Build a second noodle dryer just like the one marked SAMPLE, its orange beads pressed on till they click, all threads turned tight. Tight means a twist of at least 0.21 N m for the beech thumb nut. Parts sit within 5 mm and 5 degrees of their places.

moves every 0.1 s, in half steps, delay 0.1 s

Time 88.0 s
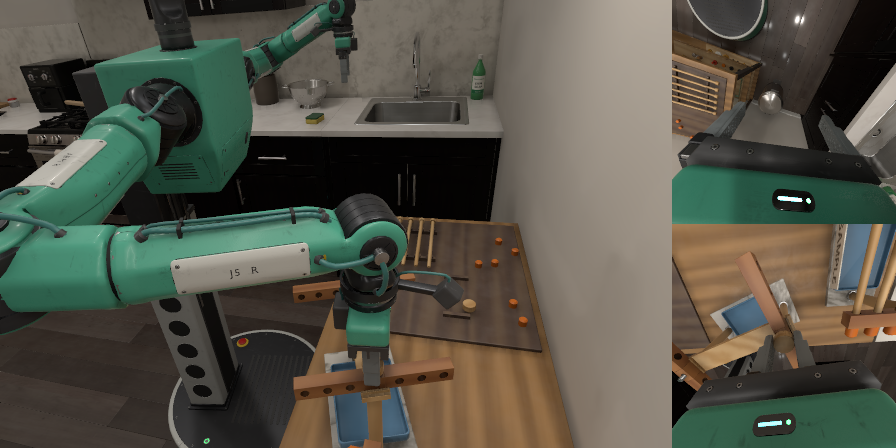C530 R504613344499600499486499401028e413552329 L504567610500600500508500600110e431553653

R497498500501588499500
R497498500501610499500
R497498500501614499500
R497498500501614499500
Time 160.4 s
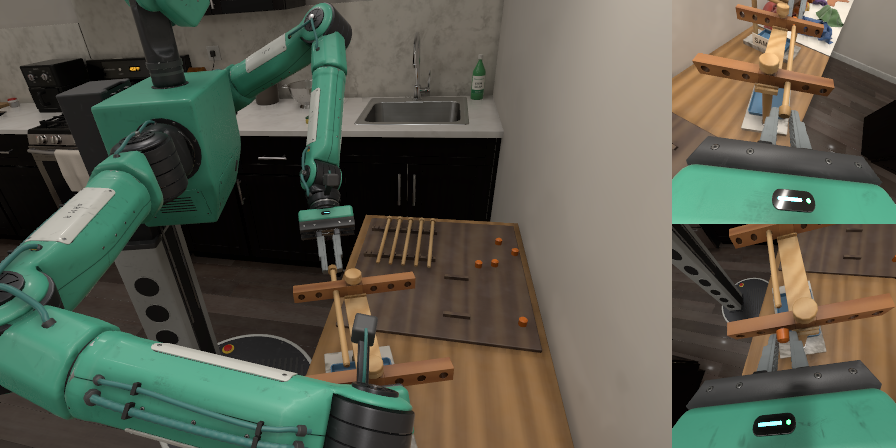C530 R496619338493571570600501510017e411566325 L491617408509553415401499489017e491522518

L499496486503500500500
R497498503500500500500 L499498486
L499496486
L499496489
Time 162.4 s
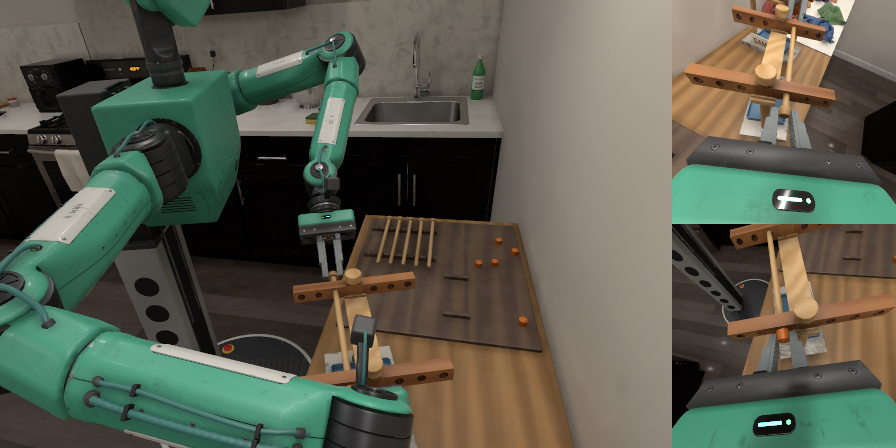C530 R496619338492570571600501510017e411566325 L492617403509555417401499489017e500539527

L496496502e517558523
L496496502e517570526
Le514576523
L497496500e511584523
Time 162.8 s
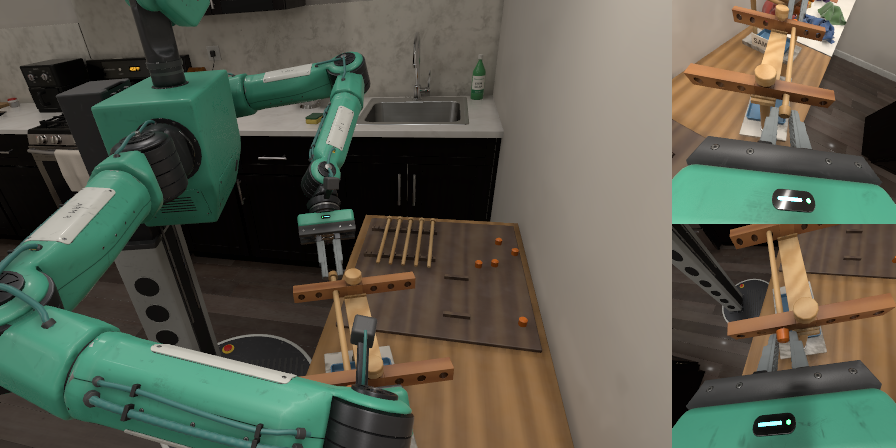C530 R496619338492570571600501510017e411566325 L492617403509555417401499488017e504551532

L497496497e505566510
L498498490e500530492
L498498485e498504482
L498498482e496494475
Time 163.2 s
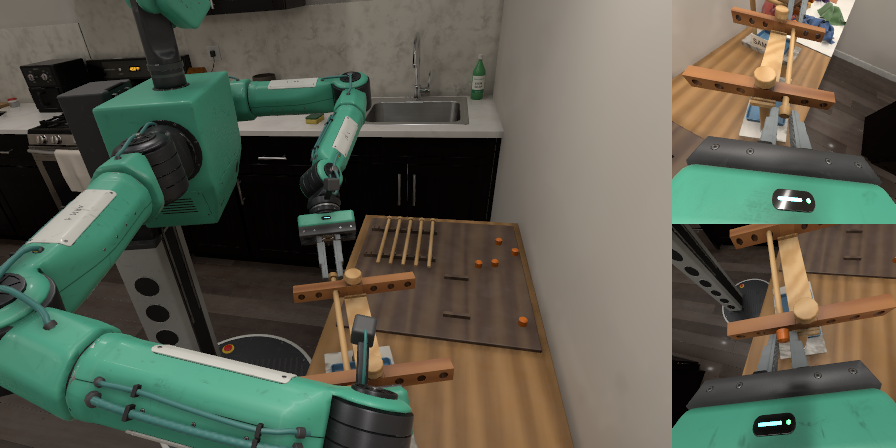C530 R496619338492570571600501510017e411566325 L492617401509555417401499489017e505563534

L498498485e496496475
L498498487e498502485
Re507496501 Le498498487
hold
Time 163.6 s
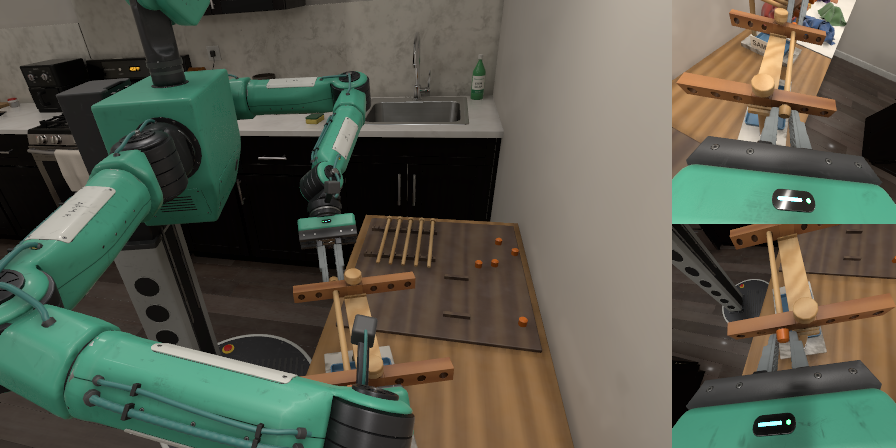C530 R496619338492570571600501510017e411565325 L492617398509555417401499489017e505562532

L496498502
hold
hold
L497498497
R496498507 L497498492
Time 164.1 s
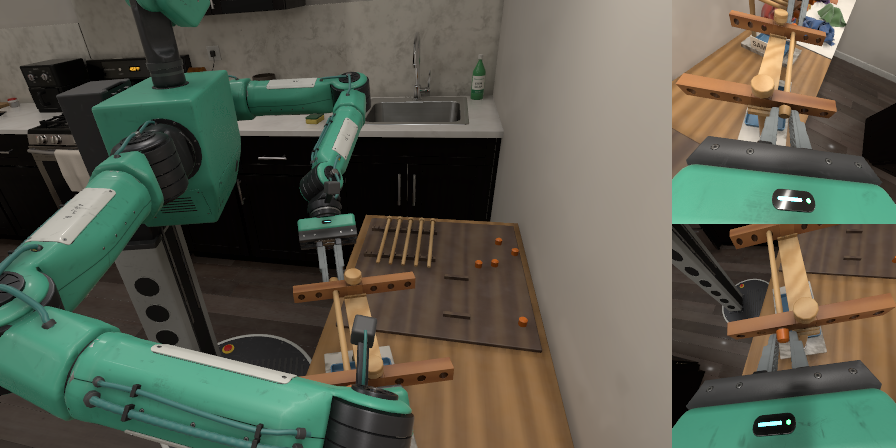C530 R496619338492570571600501510017e411566325 L492617398509555417401499489017e505563531

R498496511 L498498490
R497496516 L497498489
R497498519 L497498489
R497498519 L497498489
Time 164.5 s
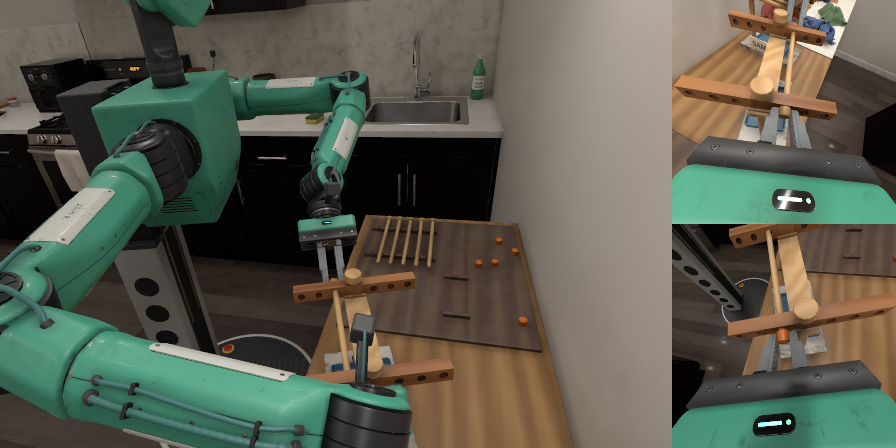C530 R495619338493571570600501509017e411566325 L492617397509555417401499489017e504562530

hold
hold
R496498510 L497498495
R497498503 L496498499
R499498499 L496498504
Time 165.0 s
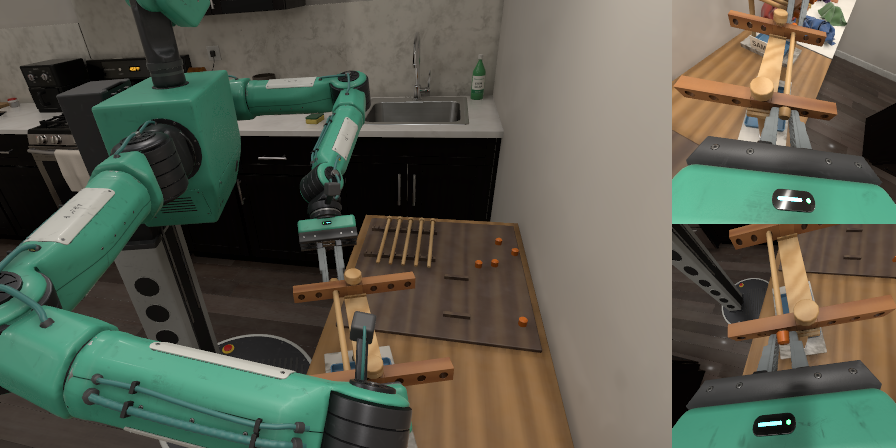C530 R495619338493571570600501510017e411566325 L492617397509555417401499489017e504562530

R500498494 L495498509
R498498493
hold
hold
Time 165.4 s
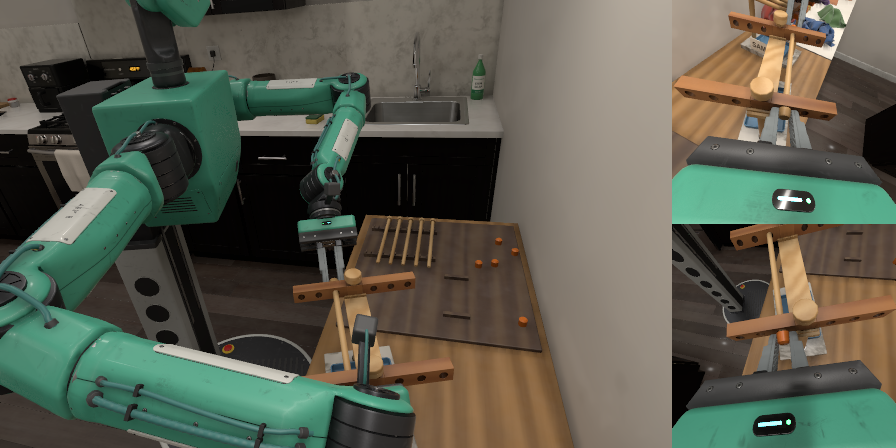C530 R496619338492570571599501510017e412566325 L492617397509554416401499489017e504563530

R497496497 L496498507
R497498500500500500510 L496498504500500500510
R497498500500500500506 L497498503500500500506
hold
hold
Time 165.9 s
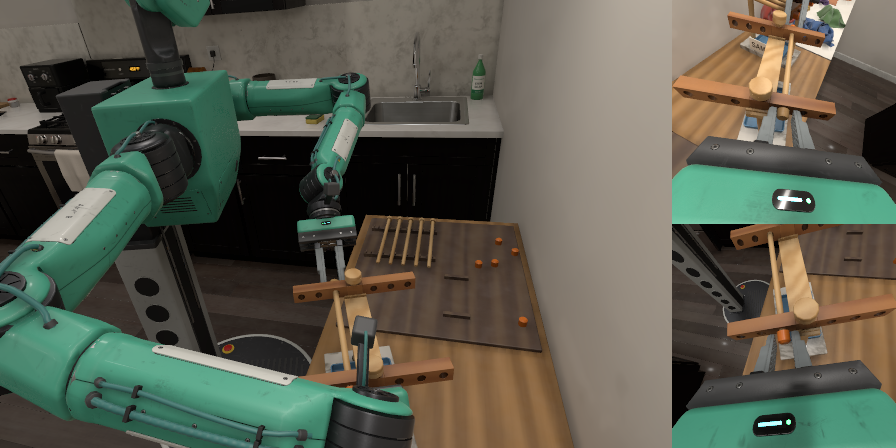C530 R495620338492570571599501510023e411566325 L492617397509554416401499489023e504563530

R499494501 L500498506
R500488497 L498494514e502502510
R499478489 L496488526
R502462486 L498490547
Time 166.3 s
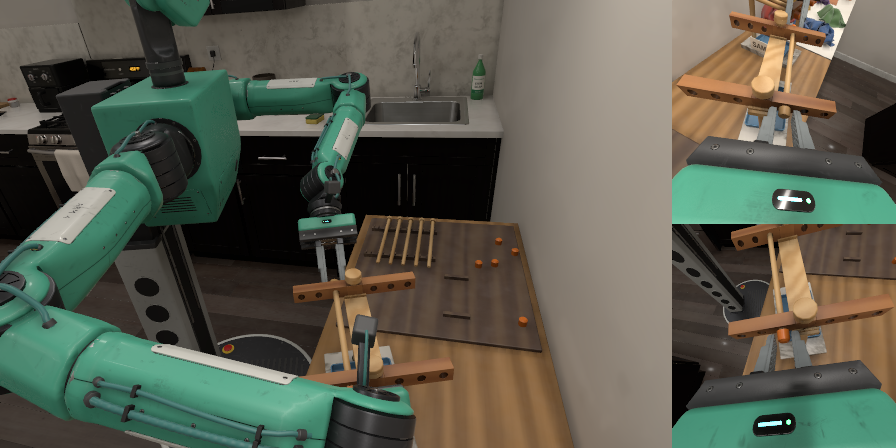C530 R496618337492570571599501510023e412566325 L492617399509554416401499489023e505563532

R503448487 L507494565500502500503
R514440502493500499500 L515506586500506500500
R528444522484498497507 L523518601500508500500
R548454545474496496500 L529528614500508500500e497482596
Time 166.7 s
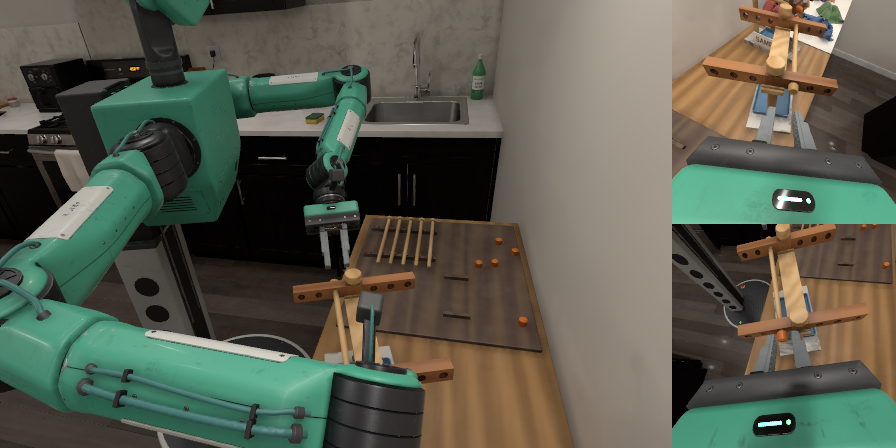C530 R499607336493574567599501510030e414565325 L495618416507554416400500492026e506560549

R566470561467496495500e551490505 L533534620500508500500e490476598
R578492572463496494500e566484510 L534536621500510500500e487460590
R582512576461496492500e576476514 L535534620500510500500
R580534576460496494500 L533538620501510501500
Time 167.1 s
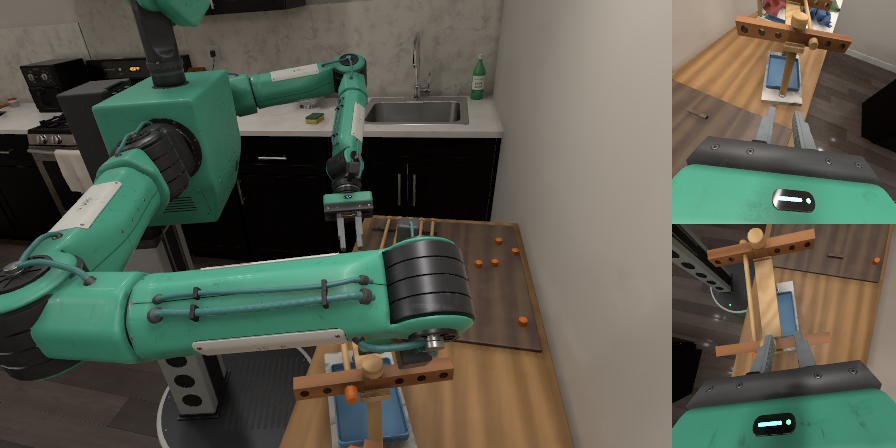C530 R513604348493587549599500513030e422563326 L502624438502554416400500497026e505556566

R581544575458496493500 L533536620501508501500
R581552572458496493500 L533534620500508500500
R581554572460494491500 L534536621500510500500
R579556573461496492500e605488545 L537534621500510500500
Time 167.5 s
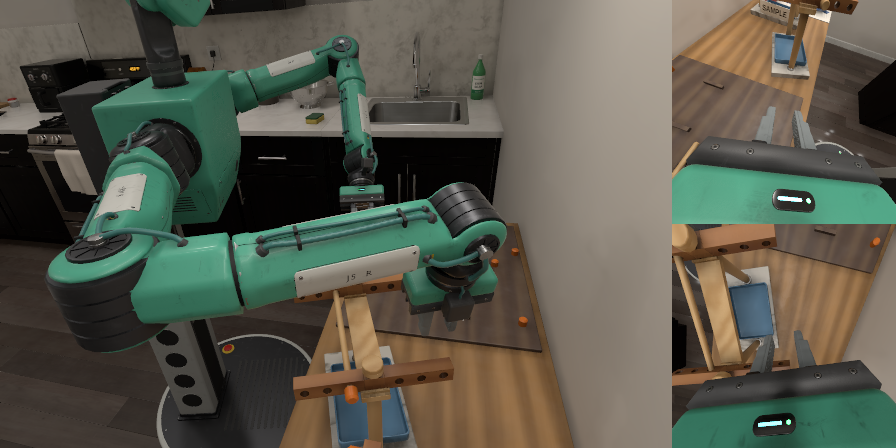C530 R533616365496598517599501517030e445559332 L510633466496553416400500505026e499544582

R578556572461496492500e607486555 L535534620500510500500e479490548
R581554572460496491500e611490564 L534534618500510500500e476520567
R581552572460496488500e612496576 L533538620501510501500e472540577
R579552573461496490500 L535536620500508500500e469544574
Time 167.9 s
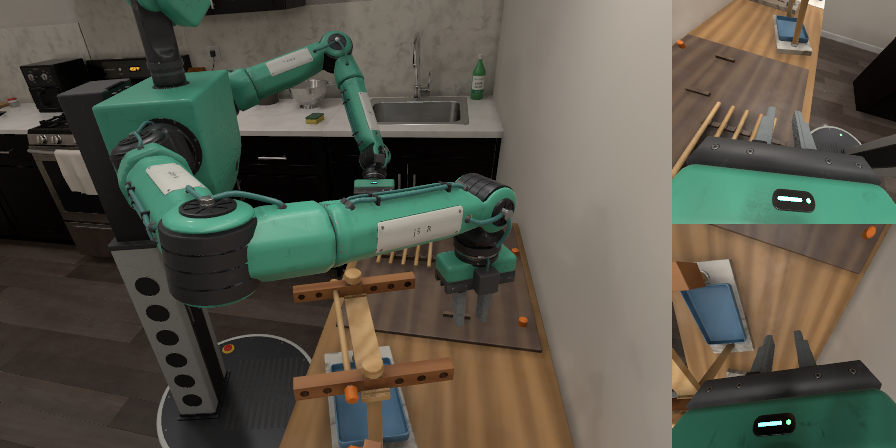C530 R548626377501600492598501520030e462557341 L517639488491553416401500511026e495544592

R581552572461496490500 L535536620500508500500e463558577
R581552572460494488500 L534534618500510500500e459568576
R581550572460494488500 L532534617500510500500e459574568
R579552573460496488500 L532534611500508500500e462574555
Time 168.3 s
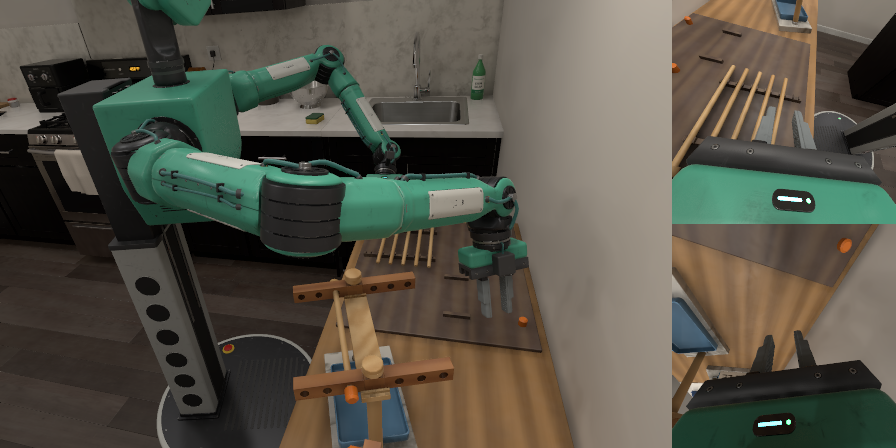C530 R568638394510592461597500524030e489558366 L526648516484553417402499518026e484559612

R579550570461496490500 L529532600500508500500
R575548566463496491500 L523524579500506500500
R567540560465496491500 L516512554500504500500e484540515
R551532545473496492500e534552621 L506506527
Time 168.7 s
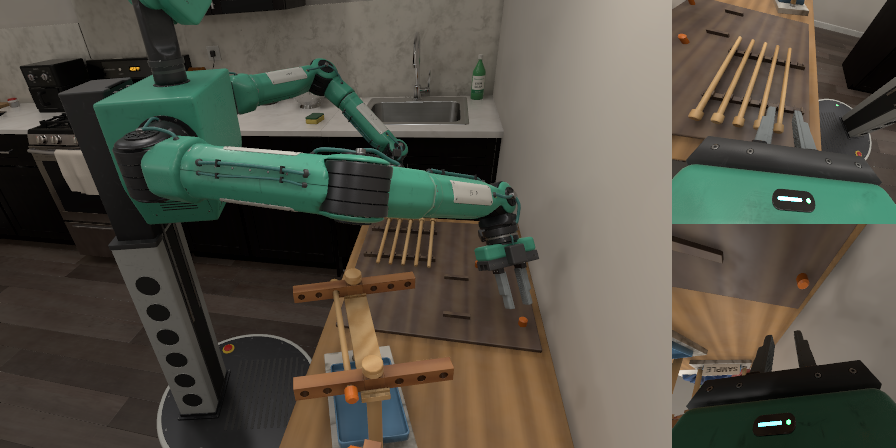C530 R585648408516577439596501527030e504568395 L531654534481553417403499522026e479568619

R534522531481498494500
R518506513
R501506501
R498500496
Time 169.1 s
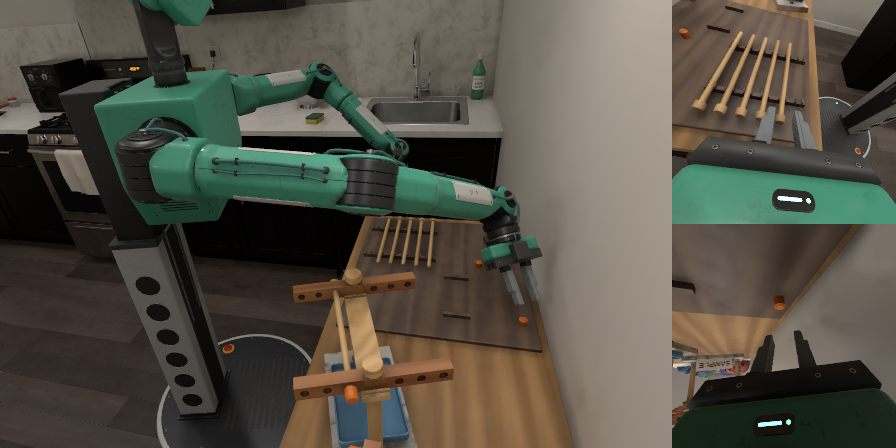C530 R590651413519571433596501527030e506573407 L531654536480553418403499522026e478569619

hold
hold
hold
R496498496 L500498497
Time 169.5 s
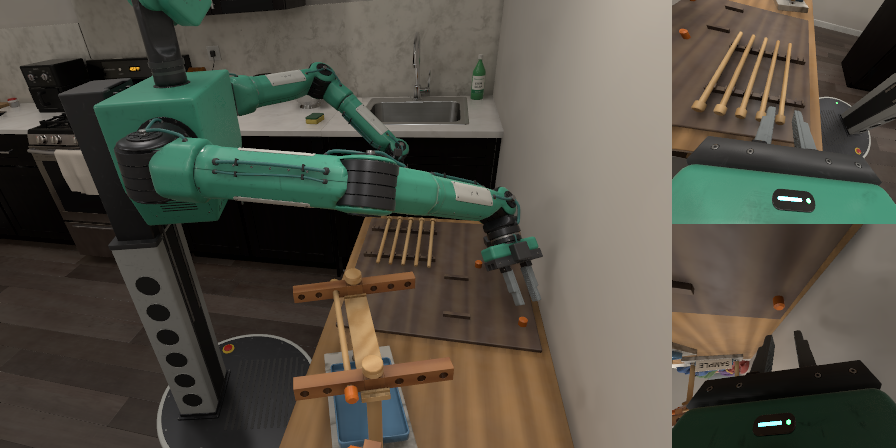C530 R590652413519571433596501528030e507573407 L531654535480553418403499522026e478569619

R495500493 L500498494
R497500495499500499500
hold
hold
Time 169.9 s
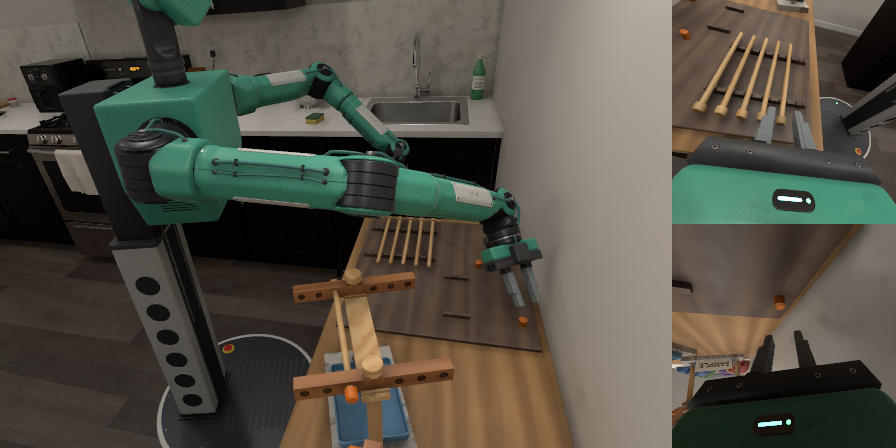C530 R590652412519571432596500528030e506573406 L532654535480553418403499522026e479569619

hold
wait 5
R497510497 L499510499
R497524497 L498524496
R499536499 L497536495499502499500
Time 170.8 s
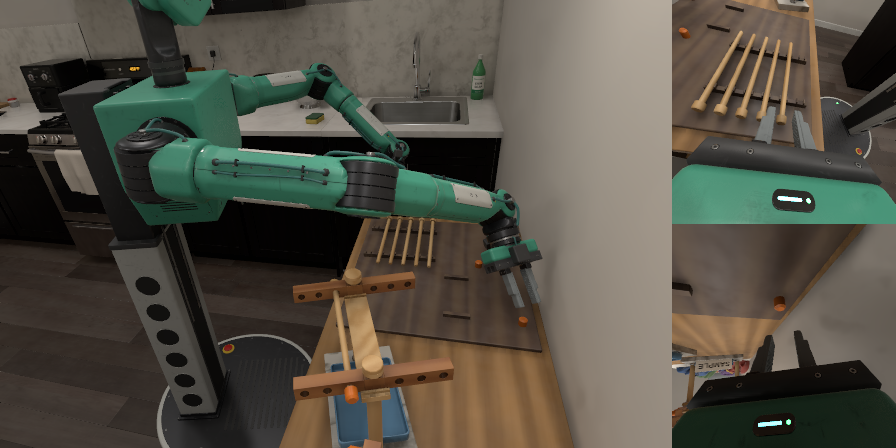C530 R590653412519571432596500527030e506573407 L532656535480553418403499522026e479570619

R500540497 L500536494
R497542497501500501500 L498530496
R499536499 L498520496
R499526499500500500500 L497508497
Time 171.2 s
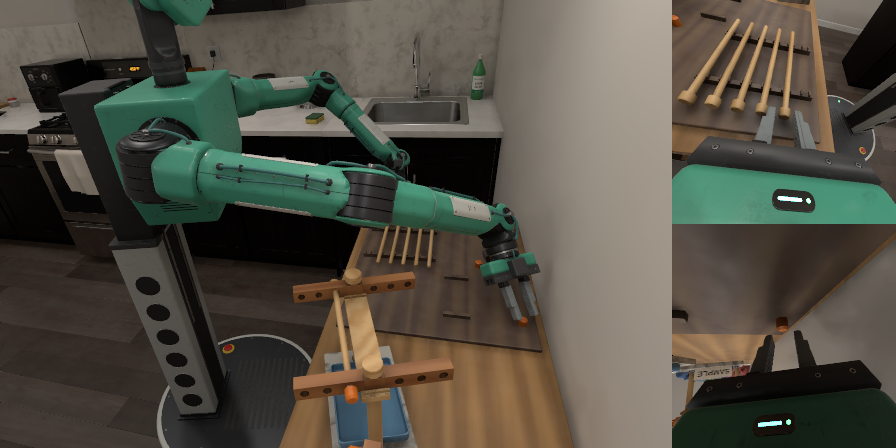C530 R590663412519571433596501527030e506581410 L532663534480553417403500523026e480576616

R497516497
hold
hold
R499498499500500500470 L497498497500500500474
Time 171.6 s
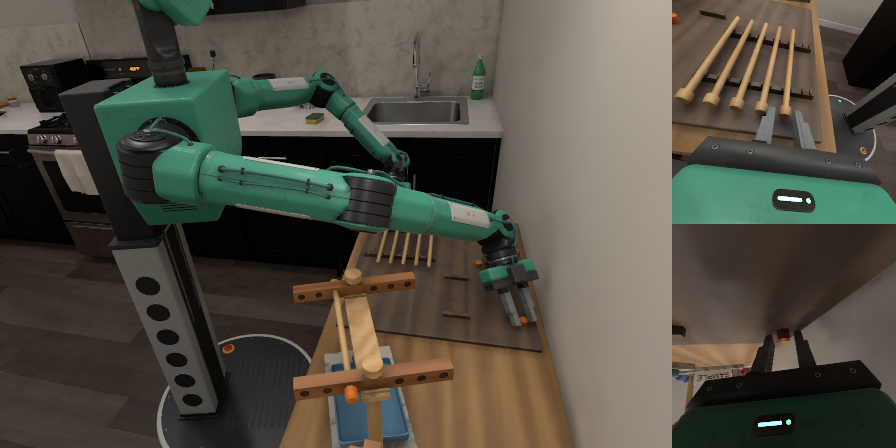C530 R590665412519571432596501527030e506583411 L532664534480553417403500523026e480576616

hold
hold
hold
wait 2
R494484498 L499486499
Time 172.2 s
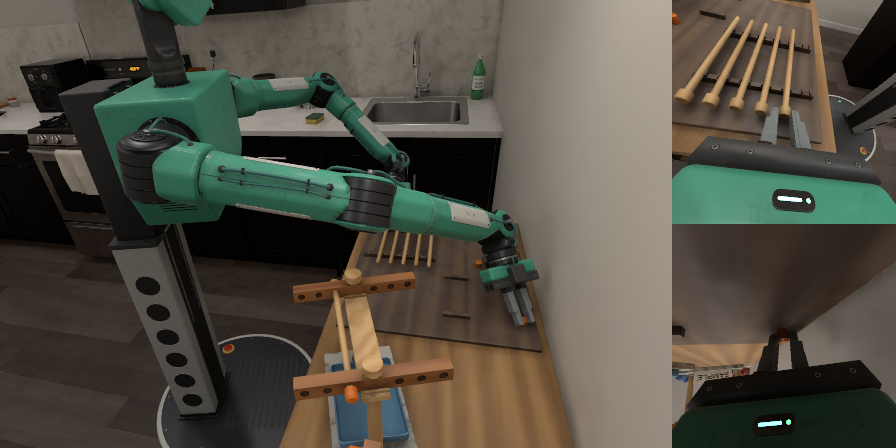C530 R591666412518571432596501527017e506584412 L531664534480553417403500523017e480576616

R493468493503500500500e502474486 L496472496
R482454481510500501500 L492458485501498499500
R467448468517502505500 L487454472501496499500
R450444448527504508500 L482454454500494500500e503472500
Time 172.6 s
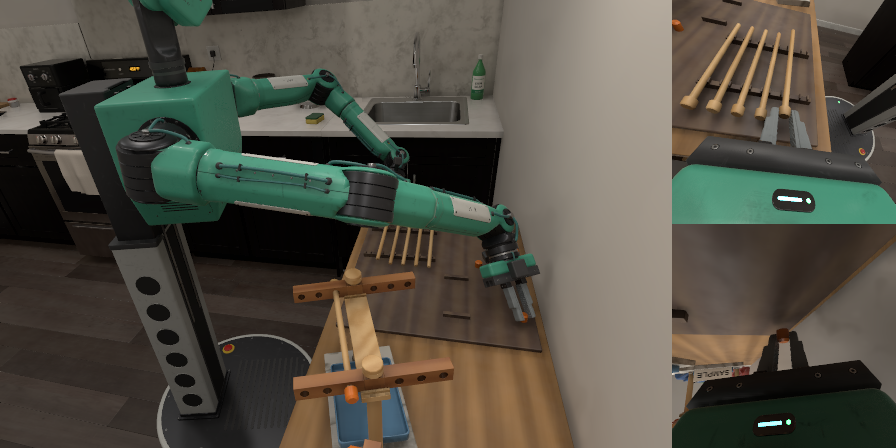C530 R589660411519573434596500528017e506577406 L531659533481553417403500523017e479573618

R437442436535506509500 L475454441499492501500
R429442426540506509500 L472456429500492500500
R425442425543506512500e430460365 L470458428500492500500e507490495
R422440422545506513500e419464374 L469458427499490499500e513478488
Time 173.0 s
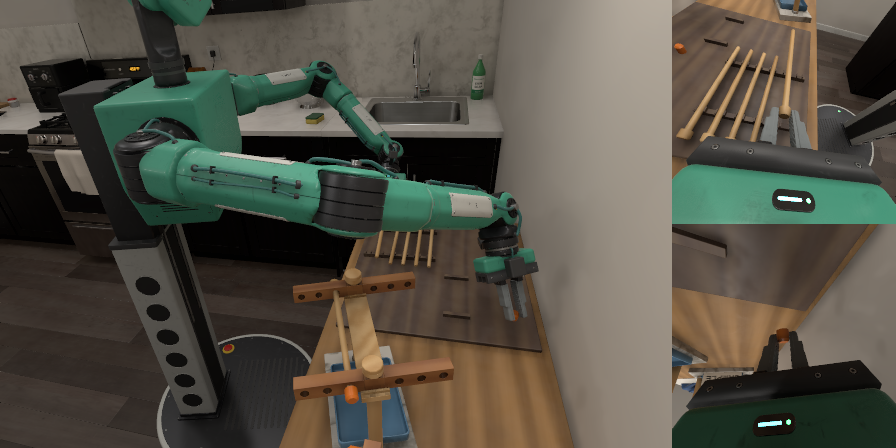C530 R577649399513587452597499525017e497566379 L527650521485553417402500518017e479567618

R422440425543504512500 L470458428499490499500
R422438425543504512500 L470458428500490500500
R422438425543506512500 L470460428500490500500
R422436425543506512500 L470458428499490499500
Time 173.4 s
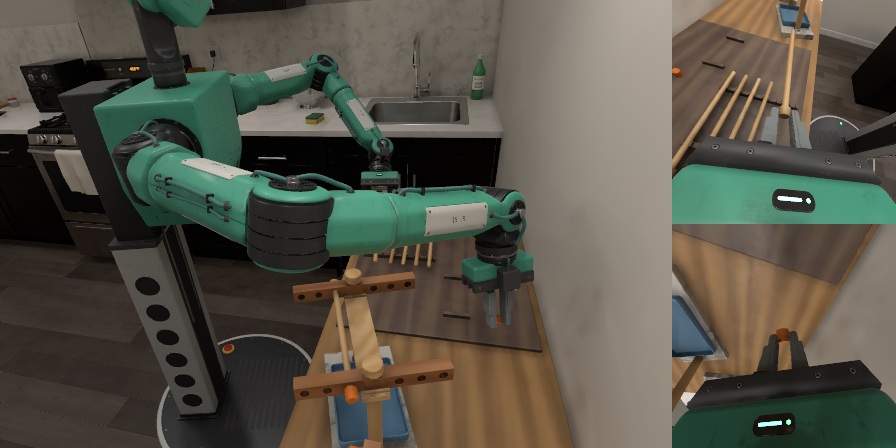C530 R561636384505598481598500522017e478560353 L521642506491553416401500511017e482561616

R421436427545506510500 L470460428499490499500
R422434428545504510500 L472460429499490501500
R423434427546504509500e412500451 L469460430499492501500
R423434427546506509500 L469460430499492499500
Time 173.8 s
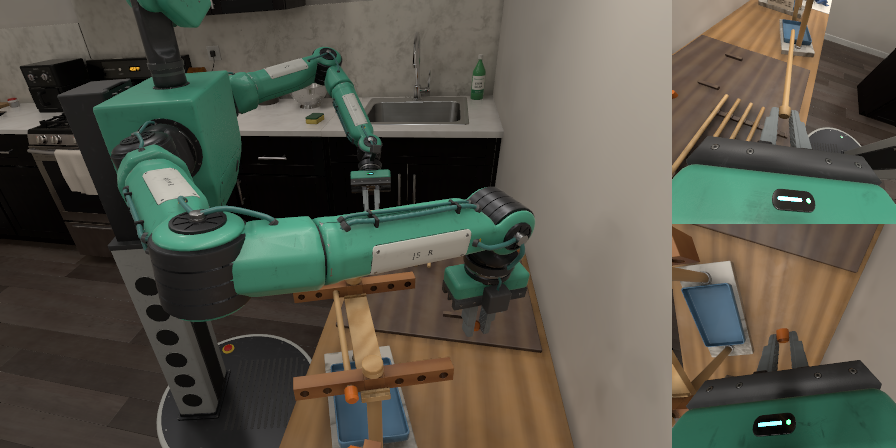C530 R543622367497599516598500517017e452560335 L514632488498553415400499502017e488554607

R422438425544506507500 L470460431499490499500
R420450424546504509500 L470460431500490500500
R420464424547504507500 L470460431500490500500
R423486427544504507500 L472462435499492499500
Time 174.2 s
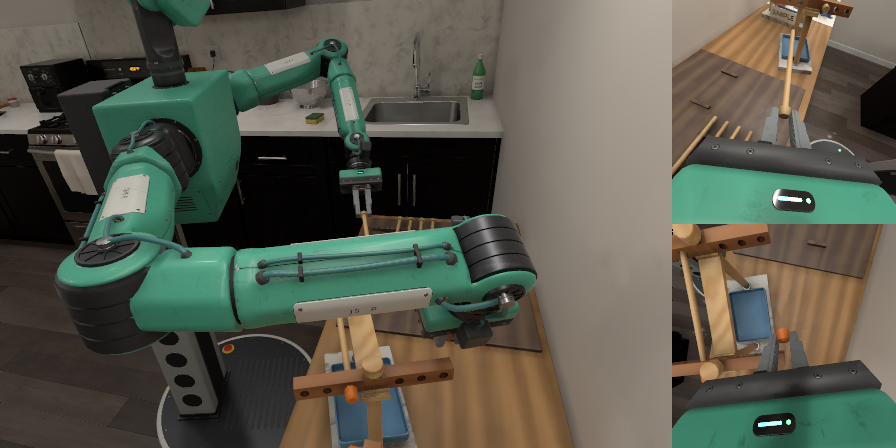C530 R527610351494588548599500513017e436562329 L508624473504552415400500496017e493545595

R429502432540504506500 L475466441499492499500
R448510451530504505500 L480474456500494500500
R464512465520502504500 L486480471500496500500
R479506484511500502500 L491488486
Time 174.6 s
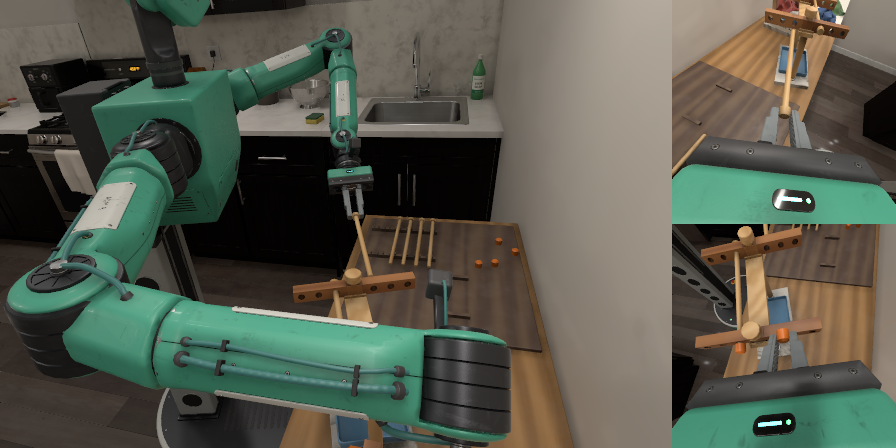C530 R514611338493572569600500510017e429565327 L504618461508552415400500490017e496539585

R491500498
hold
hold
hold
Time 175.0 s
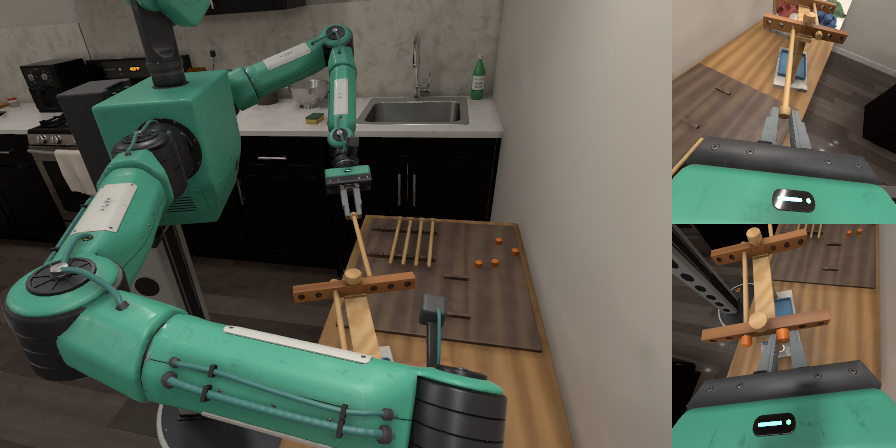C530 R513612337492570571599500510017e429565327 L503617460509552415401500490017e497539585

hold
L497498503
R499496504
hold
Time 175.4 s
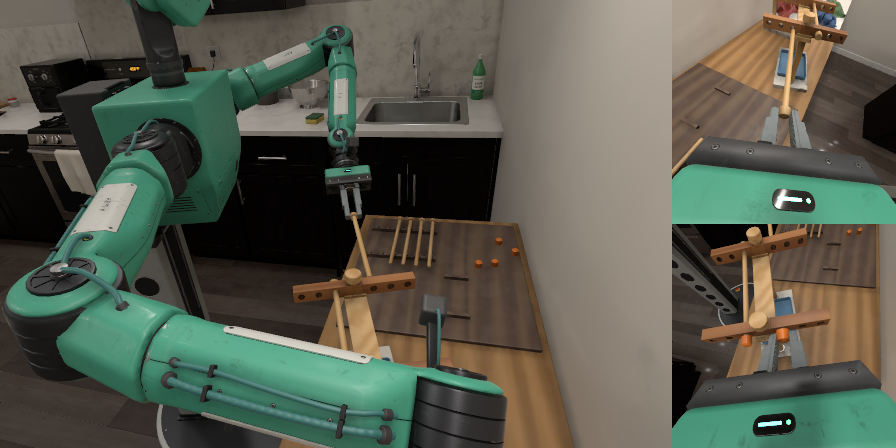C530 R513612336492570571599500510017e429565327 L503617460508552415400500490017e496539585

hold
R497498503
hold
L497498503
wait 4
L500500494499498499500
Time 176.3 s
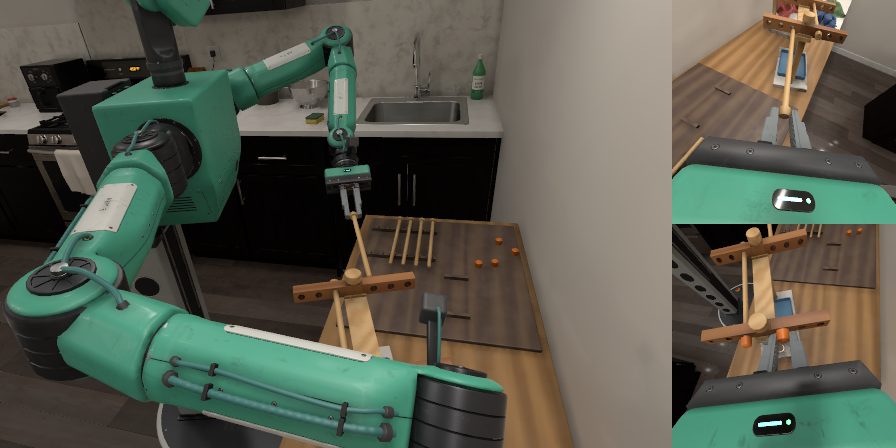C530 R513612337492570571599500510017e429565327 L503617460508552415400500490017e496539585

L499500486
L499500480
L500498479
L499498483
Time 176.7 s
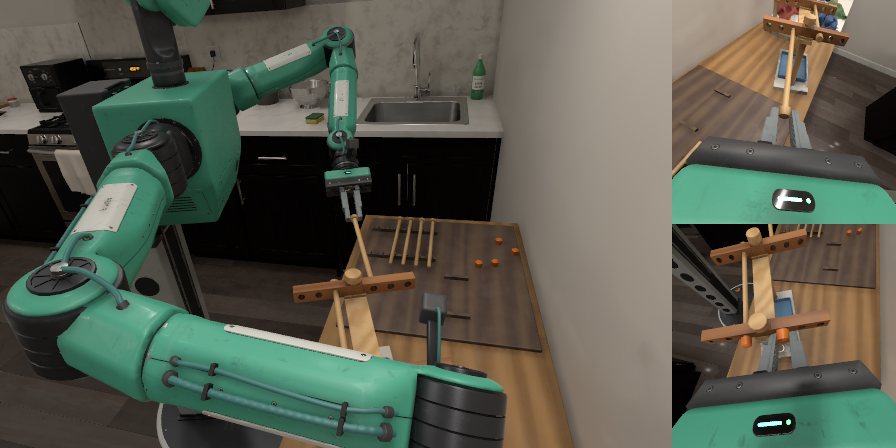C530 R513612337492570571599500510017e429565327 L503618456509552415401500489017e498539581

L499498489
hold
hold
hold
hold
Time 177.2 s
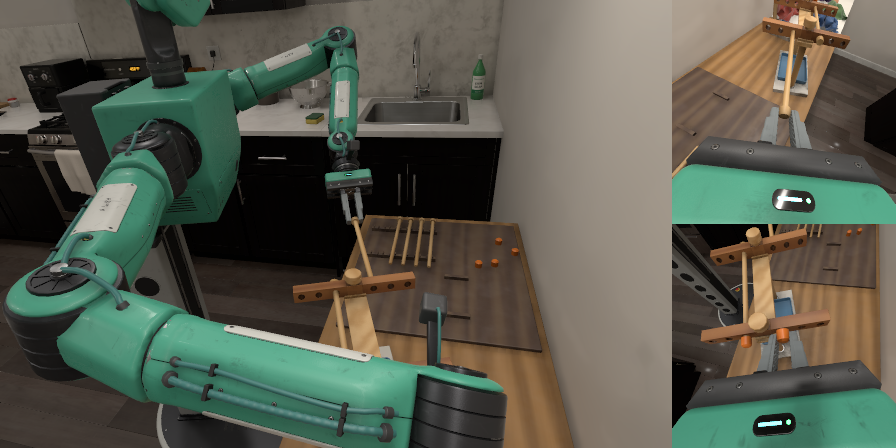C530 R513612337492570571599500510017e429565327 L504617454509552415401500489017e498539579

R497500503 L498498487
R497504503 L501498472
R497510503 L503500452
R497514503497502500500 L505498435e517508435
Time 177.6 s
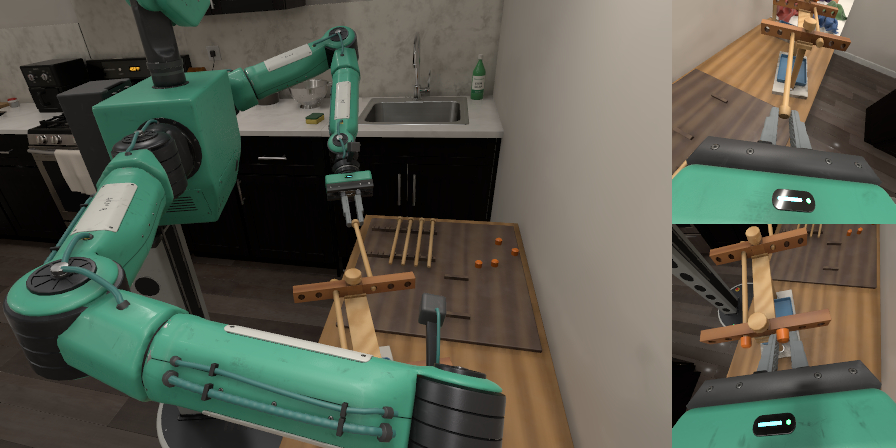C530 R513613337493570571599500510017e429565327 L504618449509552415401500489017e500539573

R498514506 L507498420
R496514507 L506498412
R496512507 L507498407
R496512507 L507498407
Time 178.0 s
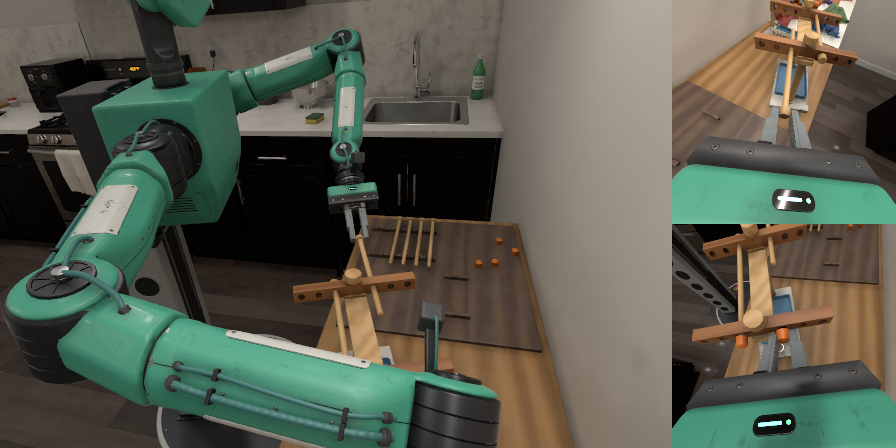C530 R513617338493570571600501509017e428566327 L506618430509552415401500489017e503540555

R496510507 L508498413
R496508507 L505496422
R498504506 L504496439
R498502506 L502496459
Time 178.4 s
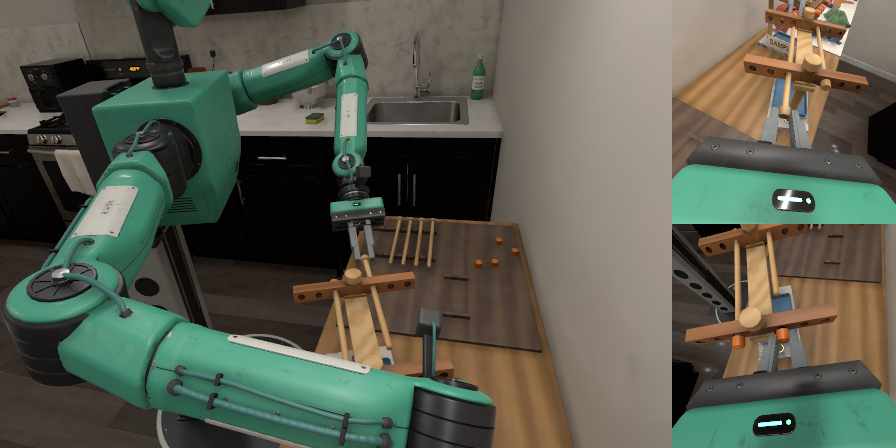C530 R513619339493570571600501509017e428566327 L508618414509552415401500489017e503540541

L500498482
hold
hold
hold
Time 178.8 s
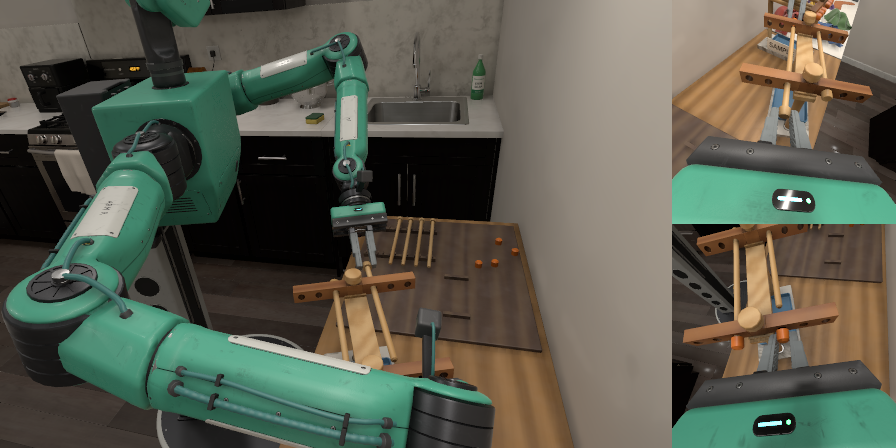C530 R513619339493570571600501509017e428566327 L508618410509552415401500489017e502540536

hold
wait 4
R499498504 L499496499
R498498506500498500500 L500496494503500500500
L501496490
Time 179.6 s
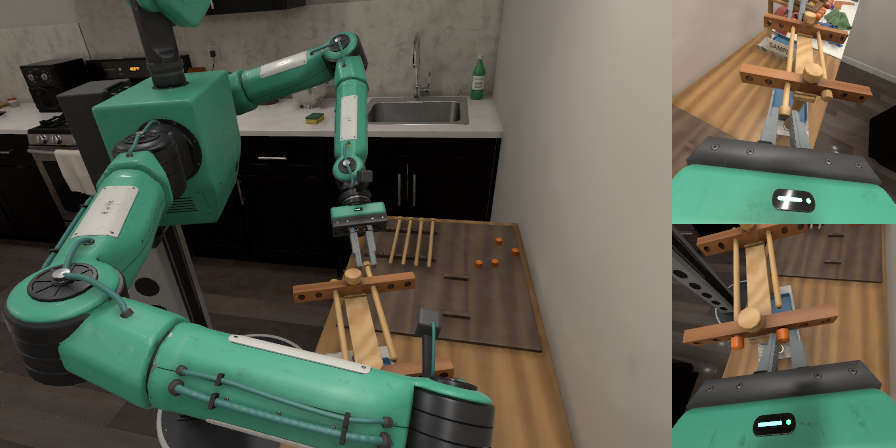C530 R513619339493570571600501510017e428566327 L508617410509552415401500489017e502539534

R497498503 L501496487503500500500
L502496486
L501496484
L499498489
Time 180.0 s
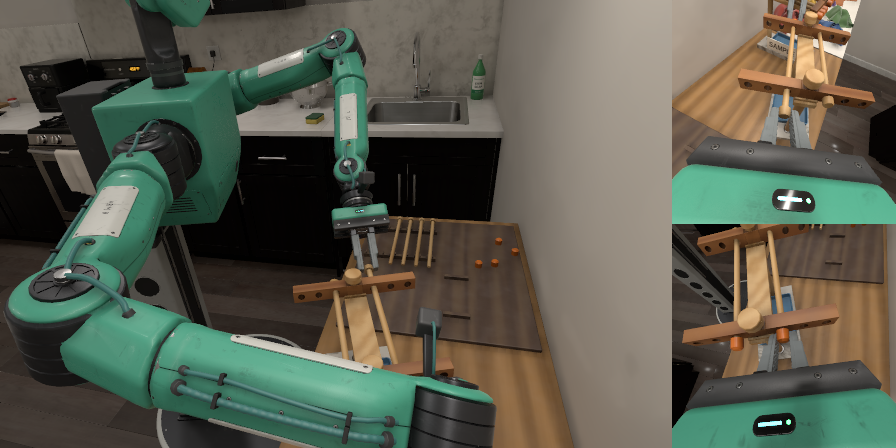C530 R513620339492570571599501510017e428566327 L509617407509554416401500489017e501537531

L498496493
hold
L497498500
hold
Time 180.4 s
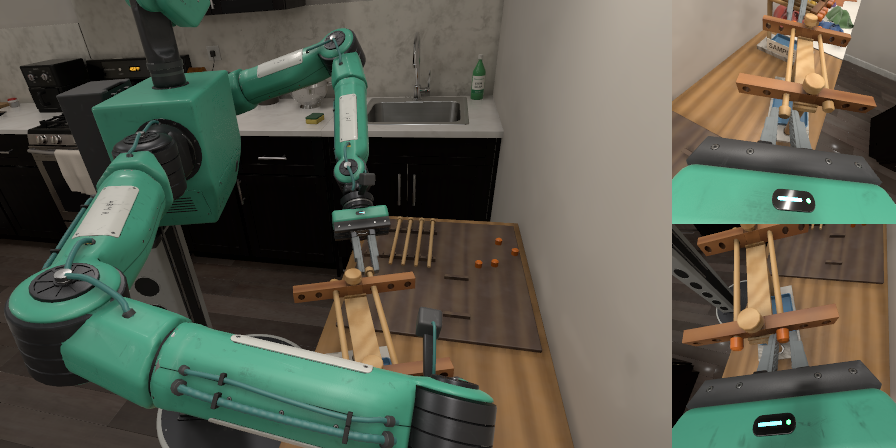C530 R513620339492570571599501510017e428566327 L509617405509553416401500489017e500537529

hold
L498498496
L499498489
L499498483
